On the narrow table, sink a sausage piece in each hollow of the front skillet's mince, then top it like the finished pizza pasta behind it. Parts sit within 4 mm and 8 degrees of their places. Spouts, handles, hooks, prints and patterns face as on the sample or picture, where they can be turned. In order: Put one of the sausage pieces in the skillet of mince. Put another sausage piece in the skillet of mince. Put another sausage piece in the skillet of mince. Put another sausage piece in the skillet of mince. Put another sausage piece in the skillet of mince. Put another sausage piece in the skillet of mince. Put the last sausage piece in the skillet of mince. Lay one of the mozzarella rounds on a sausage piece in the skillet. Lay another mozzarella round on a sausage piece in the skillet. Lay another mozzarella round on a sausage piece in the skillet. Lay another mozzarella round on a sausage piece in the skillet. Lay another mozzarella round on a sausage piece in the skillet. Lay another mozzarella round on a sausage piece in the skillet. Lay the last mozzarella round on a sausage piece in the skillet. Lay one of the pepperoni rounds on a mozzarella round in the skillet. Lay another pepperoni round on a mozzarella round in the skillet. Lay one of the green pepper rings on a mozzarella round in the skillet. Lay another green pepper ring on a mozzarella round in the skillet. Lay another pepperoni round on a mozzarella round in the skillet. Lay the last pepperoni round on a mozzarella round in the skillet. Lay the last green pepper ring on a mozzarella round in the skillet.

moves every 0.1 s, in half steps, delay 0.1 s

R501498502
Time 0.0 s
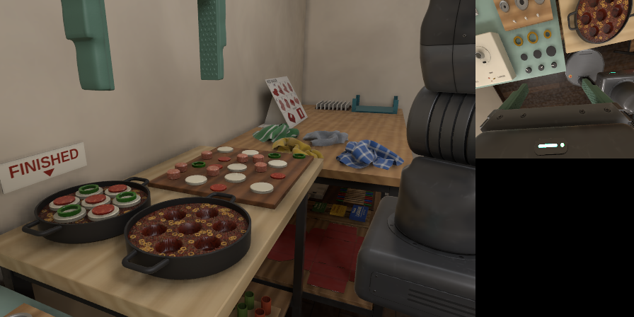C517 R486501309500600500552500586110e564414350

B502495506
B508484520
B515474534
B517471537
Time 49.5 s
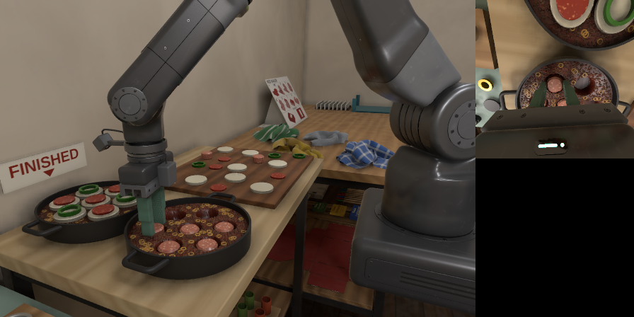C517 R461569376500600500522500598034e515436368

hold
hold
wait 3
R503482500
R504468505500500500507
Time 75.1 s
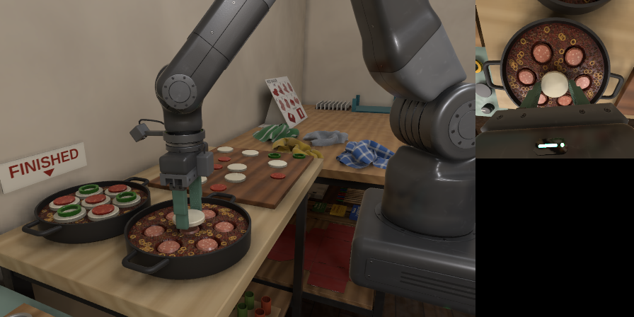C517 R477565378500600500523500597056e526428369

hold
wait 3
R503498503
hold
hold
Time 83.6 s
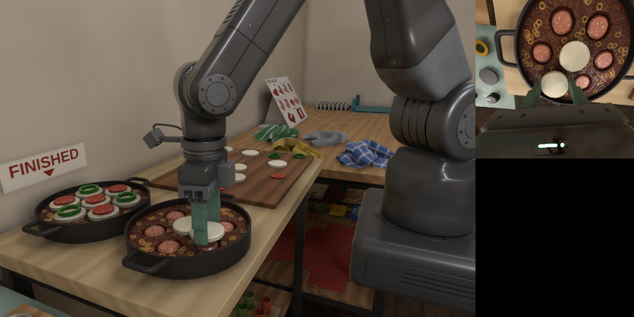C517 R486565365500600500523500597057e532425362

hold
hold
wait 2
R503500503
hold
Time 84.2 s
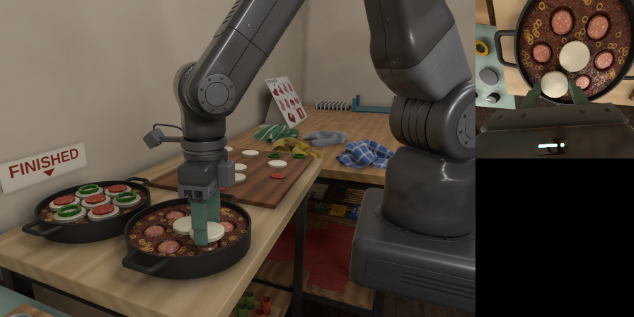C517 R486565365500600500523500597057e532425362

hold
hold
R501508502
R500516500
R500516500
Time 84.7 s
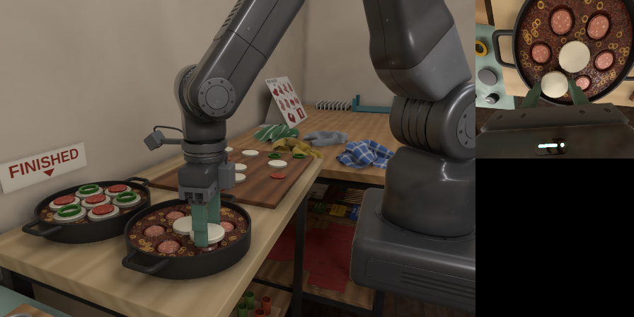C517 R486567365500600500523500597057e530426361

R501512502500500500505
R503506500
hold
hold
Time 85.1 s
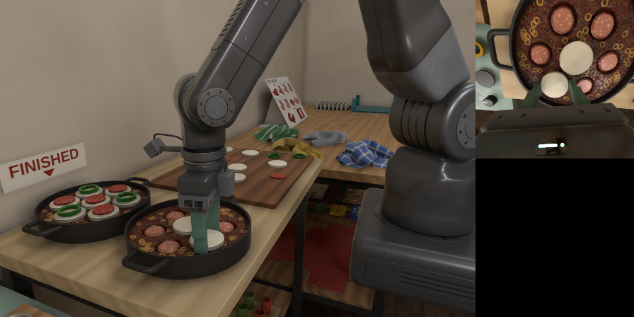C517 R486568365500600500523500597057e529428361

hold
hold
hold
hold
hold
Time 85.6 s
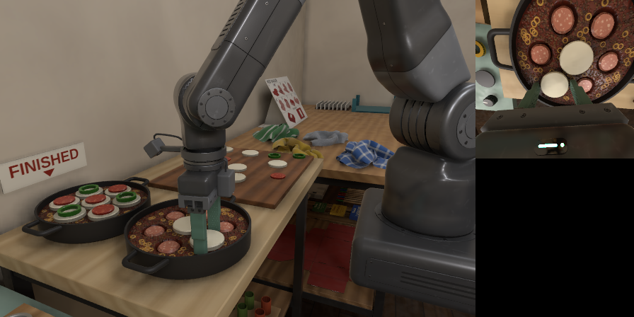C517 R486568365500600500523500597062e529427361

hold
R501484502
R502470509500500500509
R507468533
R510476562
R512484586
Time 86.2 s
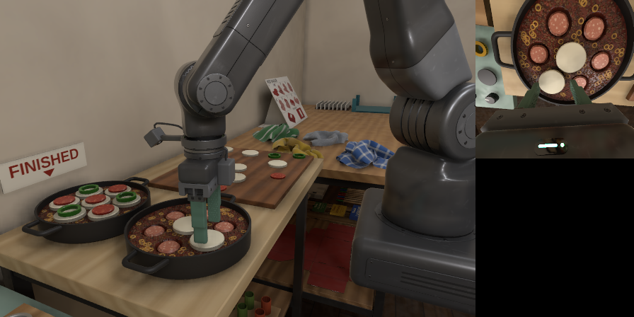C517 R487563370500600500523500597064e534424366

R513494598
R514498602
R514498602
R514498602
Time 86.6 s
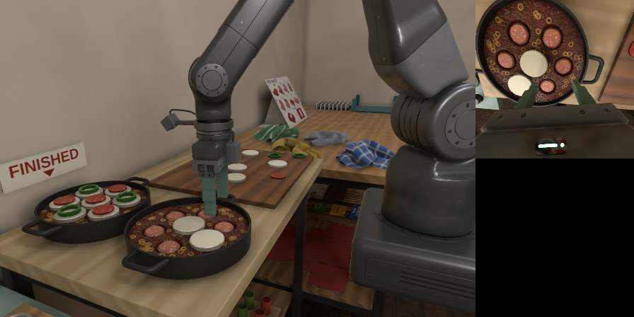C517 R490562391500600499523500597071e534423378

R513500604
R513500604
R514500602
R514500602
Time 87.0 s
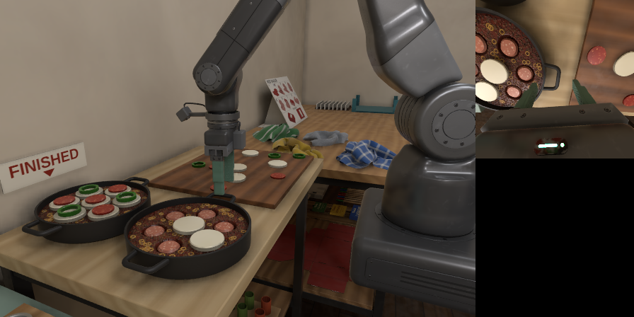C517 R493562414500600499523501597071e533424390

R513500604
R513502604
R513504601
R513510588
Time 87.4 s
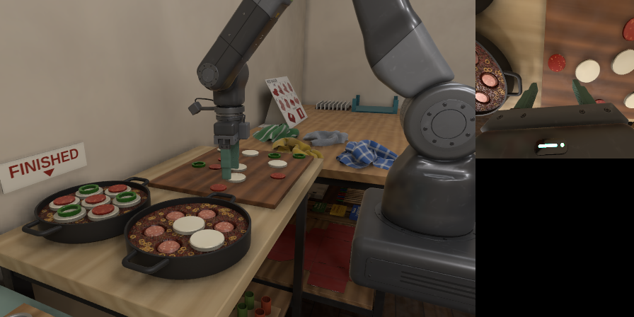C517 R495562437500600499523501597071e533427403

R511518574
R507524549
R502524524
R502514506
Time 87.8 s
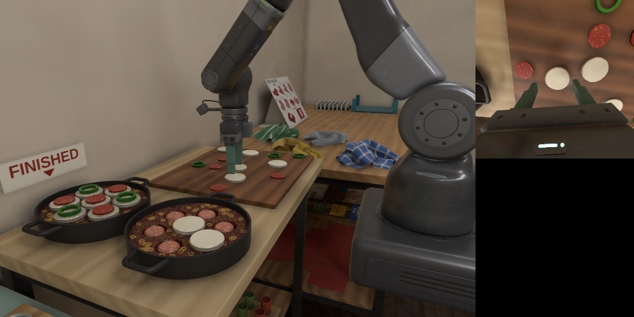C517 R497566451500600500523500597071e530432411

R503504500
hold
hold
hold
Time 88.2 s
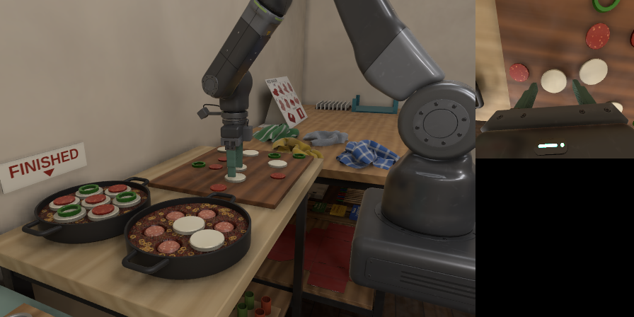C517 R497568452500600500523500597071e529432411

hold
R500498497
R501498494
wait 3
R503512500500500500497
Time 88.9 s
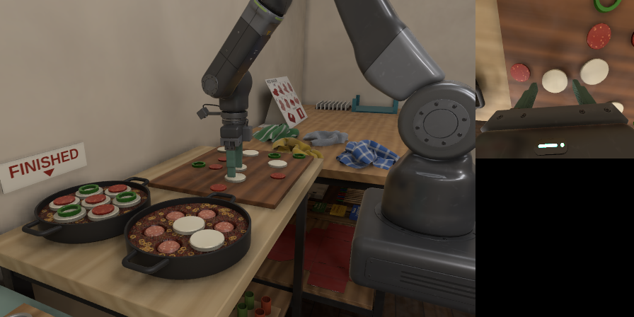C517 R497568451500600500523500597071e529432411

R503522500
R503522500
R503516497
R503508497500500500497
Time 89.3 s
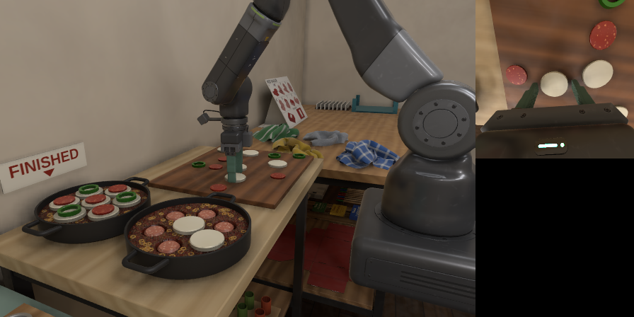C517 R497572451500600500523500597068e527435413

hold
R502498499501500502497
hold
R502498499500500500497
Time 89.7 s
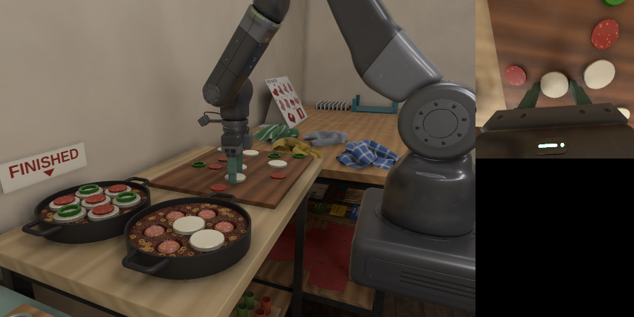C517 R498573451500600500523500597062e527435413

hold
R502500499500500500497
hold
hold
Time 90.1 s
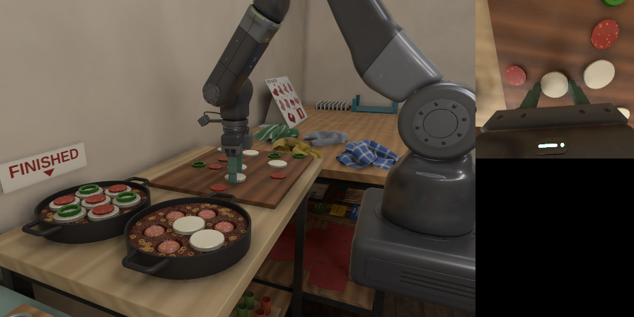C517 R497573451500600500523500597056e527435413

hold
R502484499
R501468494500498500500
R501454479500490500500
R498450457500482500500
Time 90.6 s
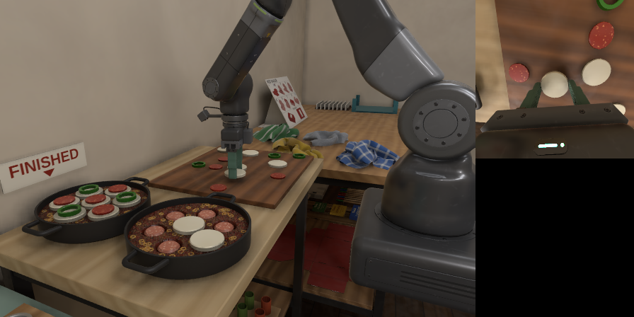C517 R497567449500600500519500598056e530431410

R495462431500480500500
R496478410500480500500
R495490400500478500500
R495496400498478501500
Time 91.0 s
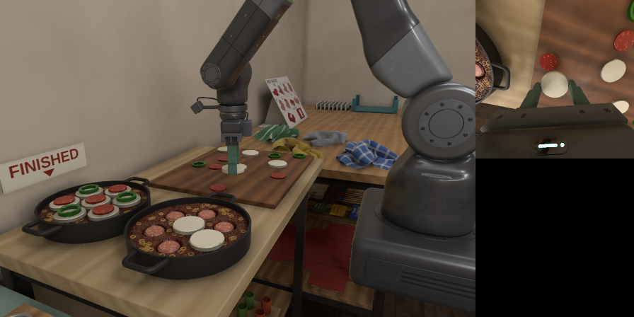C517 R496561431500600501503499600056e534425397

R495498400498480501500
R495498400500480500500
R495498400500478500500
R495500400497478500500
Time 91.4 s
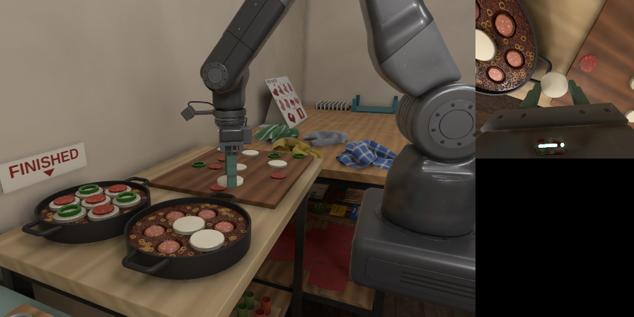C517 R495561409500600501487499599056e536423385

R495500400497480500500
R494500401498480501500
R496504410498478501500
R497508424500480500500
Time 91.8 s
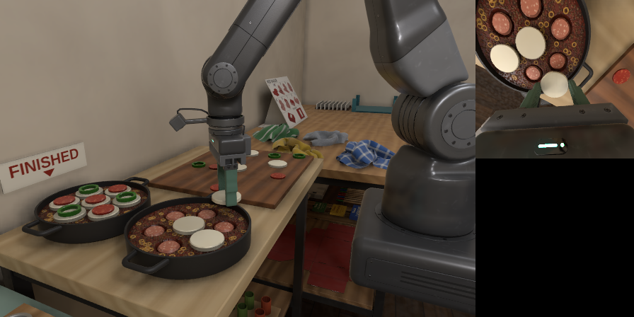C517 R493561388500600500471500596056e536422374

R498514447500488500500
R497516468
R500512487
hold
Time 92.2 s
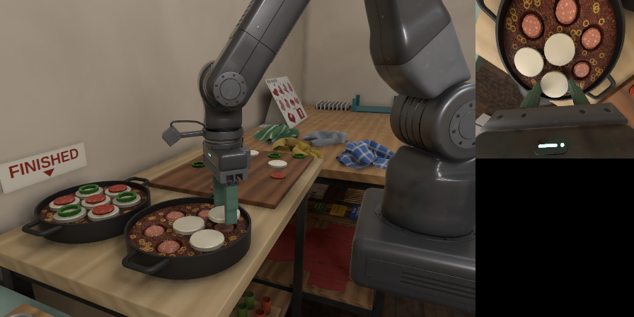C517 R493565379500600501466499594056e534424369

hold
R500498500498500501500
hold
hold
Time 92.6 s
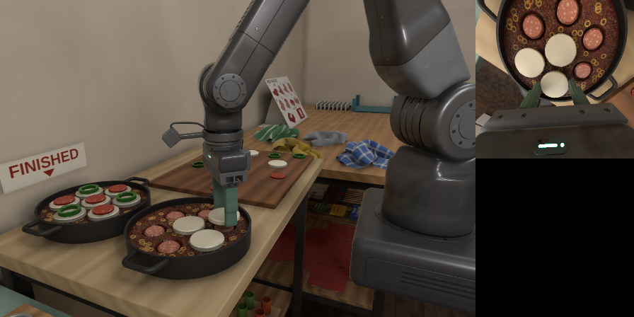C517 R493565379500600500466500594056e534424369

R503498500
hold
R503498503
hold
hold
R503500500
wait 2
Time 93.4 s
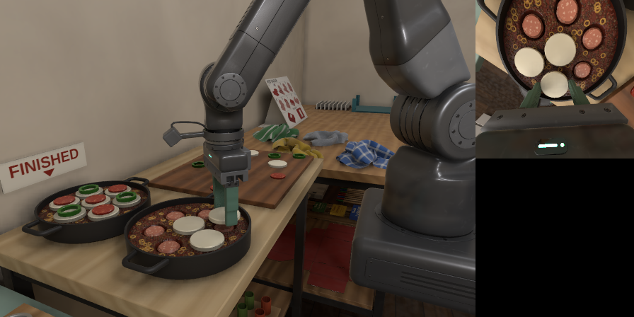C517 R493565380500600500466500594056e534423369

R500508500
R500518500
R500518500
R502512499500500500505
R503506500
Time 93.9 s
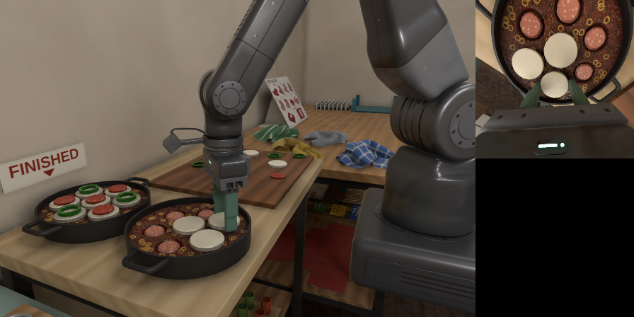C517 R493568380500600500466500594056e530425369

hold
hold
hold
hold
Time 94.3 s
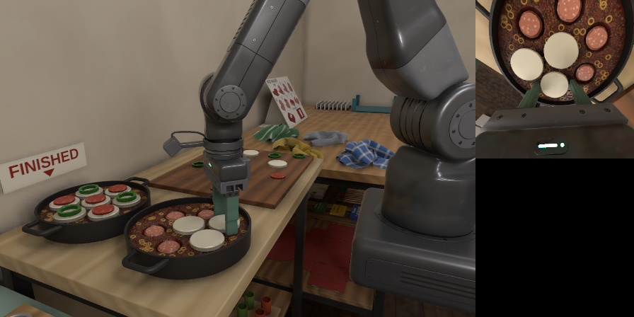C517 R493569380500600500466500594061e530426369

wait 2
R501484502
R502470506500500500510
R503468529
R505476556
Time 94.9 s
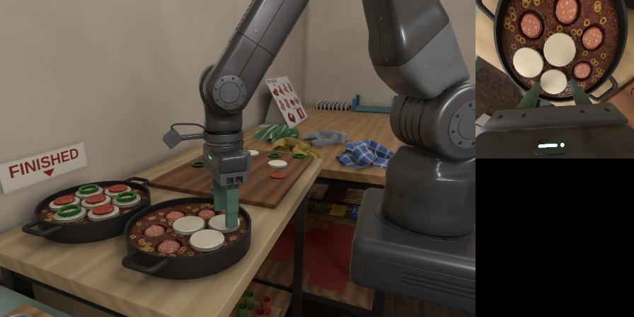C517 R493564382500600500466500594061e535423371

R505486581
R505492594
R506496599
R509500599
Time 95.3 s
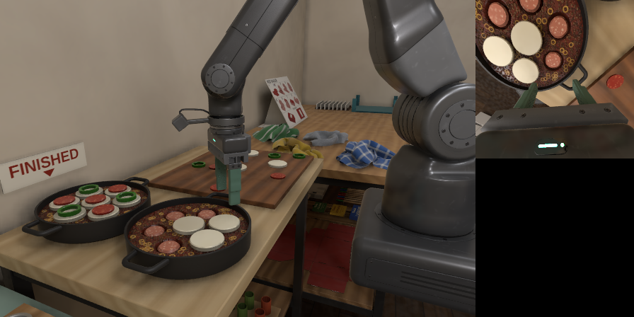C517 R494562402500600499466500594071e535423382

R509500599
R506500599
R506500599
R508500597
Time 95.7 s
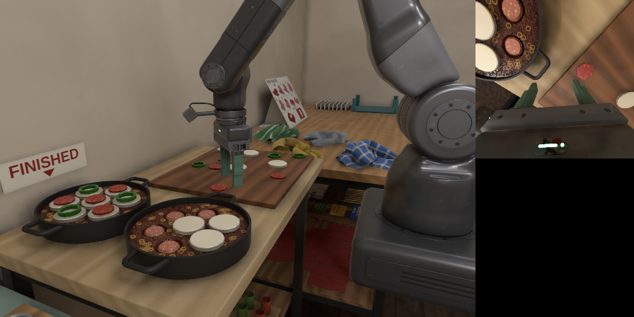C517 R495562424500600499466501594071e534424394

R508500597
R506500599
R506498599
R508498597
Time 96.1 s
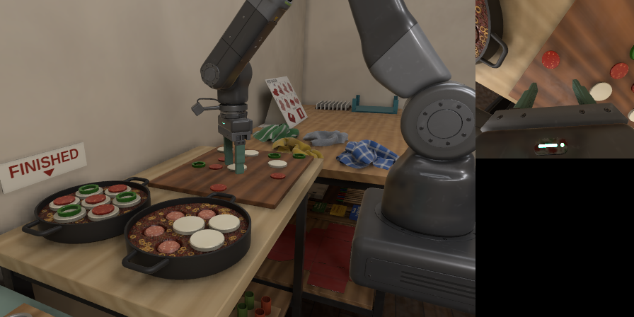C517 R497562446500600499466501594071e533428406

R506500596
R507504593
R506512583
R506518570
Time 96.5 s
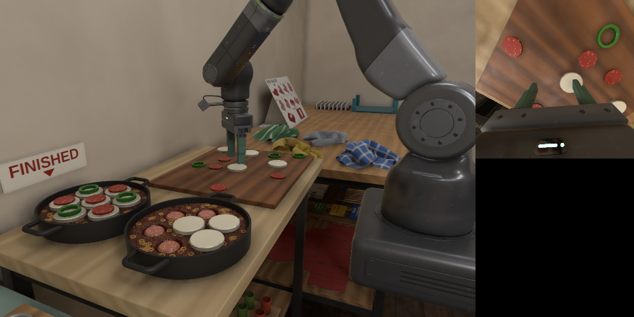C517 R498563466500600499466500594071e532433418

R506522545
R502524522
R499516506
R502504499
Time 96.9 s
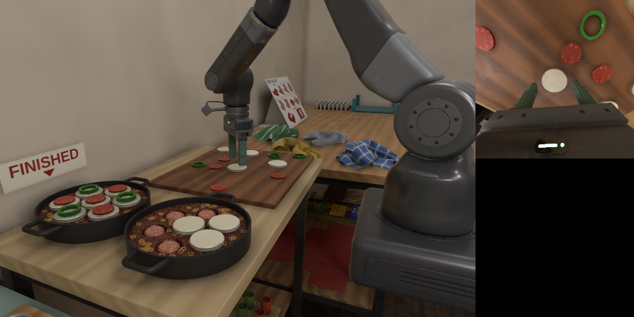C517 R498568473500600500466500594071e530438424

hold
hold
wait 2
R499498496
hold
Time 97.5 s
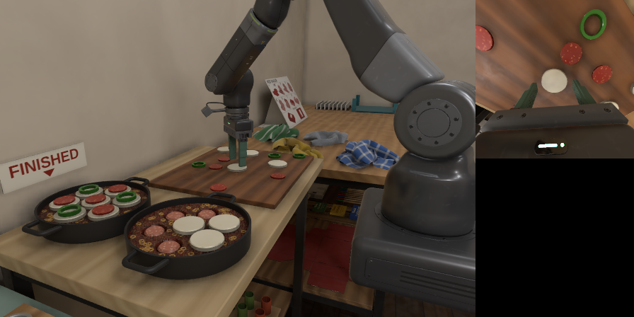C517 R499568473500600500466500594071e530437423

hold
hold
R502510499500500500497
R502522499500500500496
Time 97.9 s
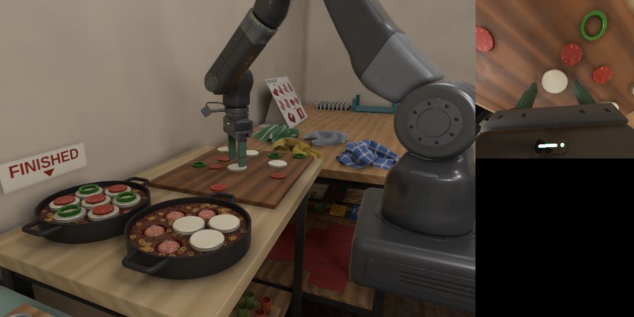C517 R498569473500600500466500594071e530438424

R502522499
R503514497500500500497
R503506497
R502502499500500500497
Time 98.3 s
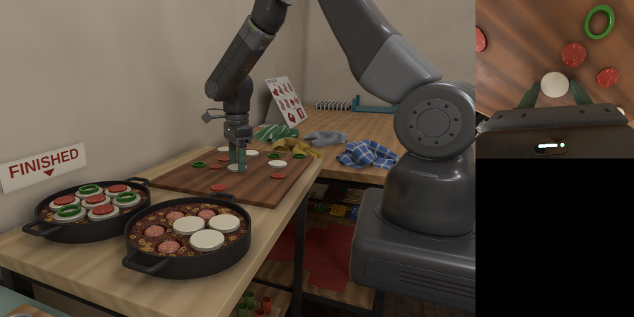C517 R499573473500600500466500594064e528440425

hold
R500498497500500500497
R500498497
R502498499500500500497
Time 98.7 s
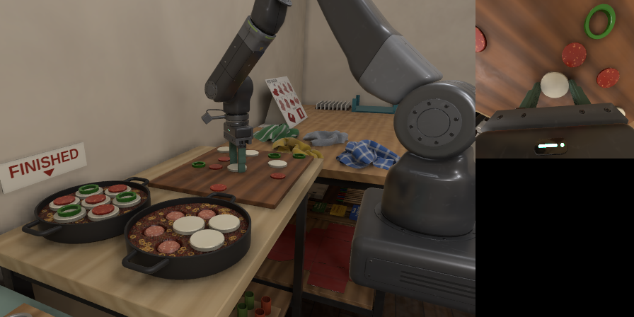C517 R499573473500600500466500594058e528440425

hold
hold
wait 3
R500482497
R499466493
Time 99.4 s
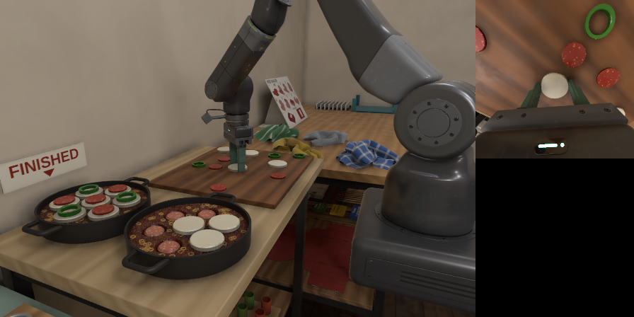C517 R499572473500600499466501594056e529439425

R495454475
R490450454
R483460426
R475478404
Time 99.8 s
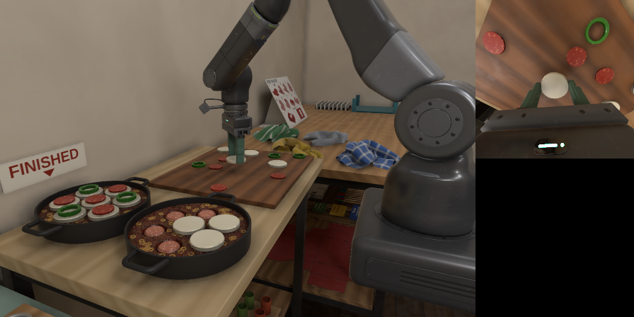C517 R497563466500600500466500594056e532432415

R473492395
R476498395
R474498397
R476498395
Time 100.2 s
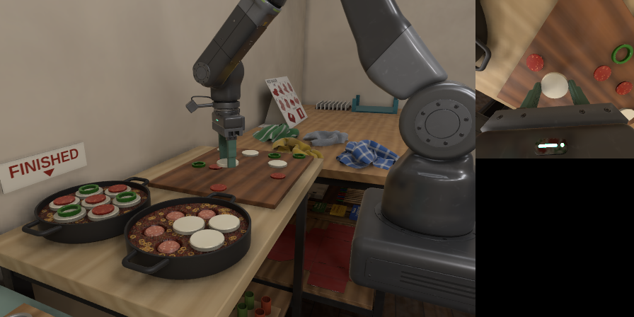C517 R491561443500600500466500594056e531428402

R474498397
R474498397
R476498395
R476498395
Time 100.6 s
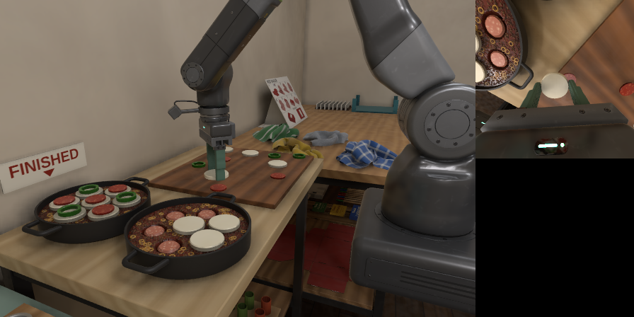C517 R485561420500600500466500594056e529427389

R474500397
R474500397
R474498397
R474498397
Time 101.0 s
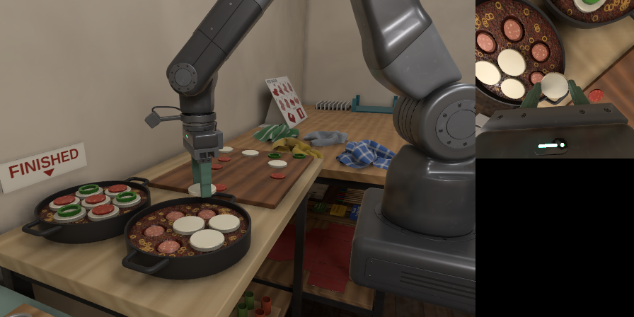C517 R479561397500600500466500594056e528426377

R474500397
R476500398
R477502410
R482508424
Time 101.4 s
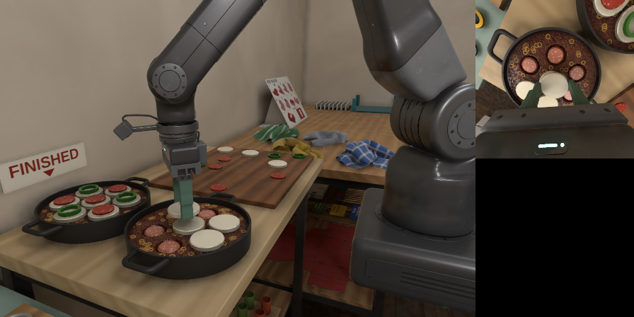C517 R473561374500600500466500594056e526428366

R487514446
R493516467
R499510486
hold
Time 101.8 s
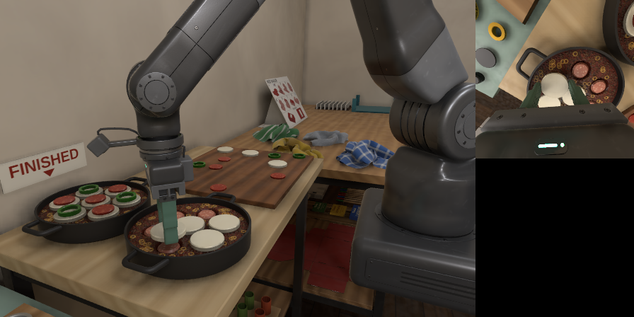C517 R470565363501600500466500594056e524431361

hold
hold
R501498502
R503498503
hold
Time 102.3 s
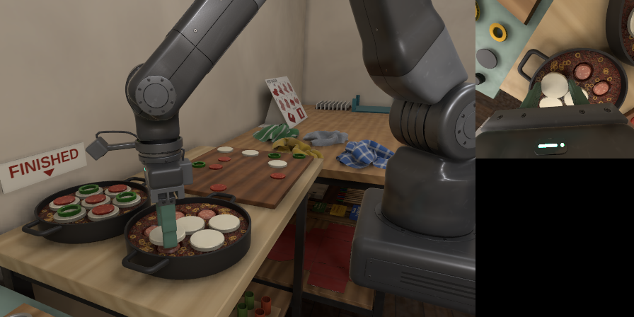C517 R470565363500600500466501594056e524431361

R503498503
hold
hold
R501508502
R501516502
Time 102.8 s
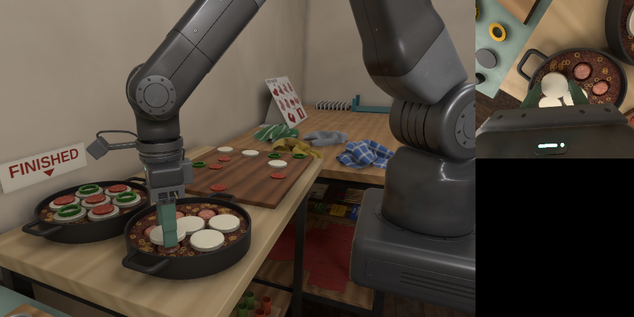C517 R470565363500600500466501594056e523431361

R503516500
R503512500501500502506
R503506500
R503502500500500500500
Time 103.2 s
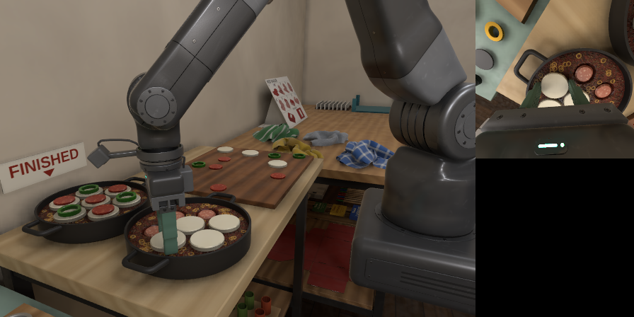C517 R470568363500600500466500594056e521432360

hold
hold
hold
R503482503
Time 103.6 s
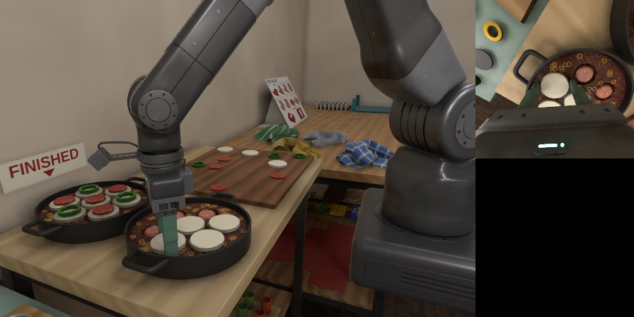C517 R470569363500600500466500594062e521433360

R505468506500500500510
R516468528500504500500
R530476555500510500500
R540484576500512500500
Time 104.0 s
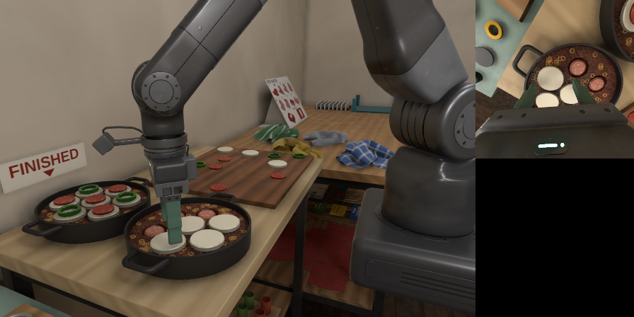C517 R473563370500600500469500595072e526428365

R546492587500512500500
R547498591500512500500
R547498591500512500500
R547498591500510500500
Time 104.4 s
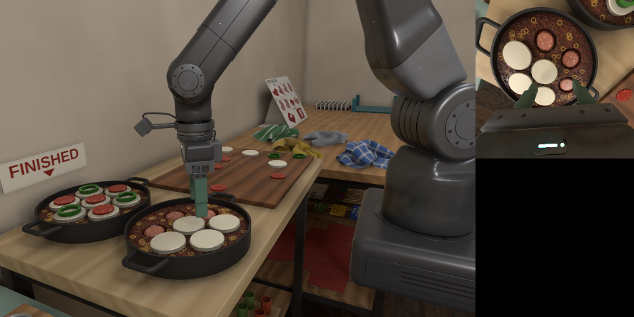C517 R483562389500600499478501598072e531425375

R550498591500510500500
R548500593503512500500
R547500591503512500500
R548500590502510499500
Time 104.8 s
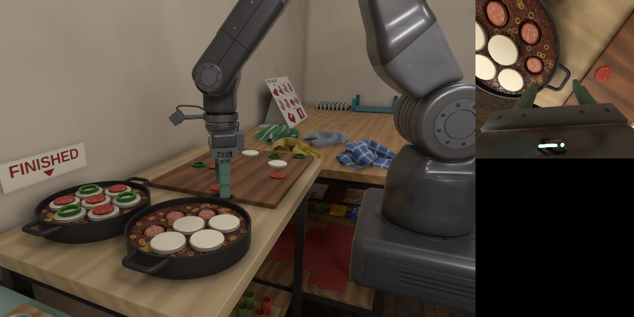C517 R493562410500600500486500599072e534423386

R547498591500510500500
R545498592500512500500
R547500591502512499500
R545500590502512499500
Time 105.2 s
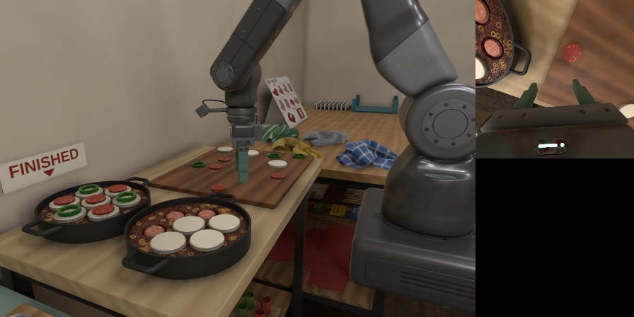C517 R504562430500600499495501600072e538423397

R545498590503510500500
R547500591503510500500
R547500591502512499500
R547500591502512499500
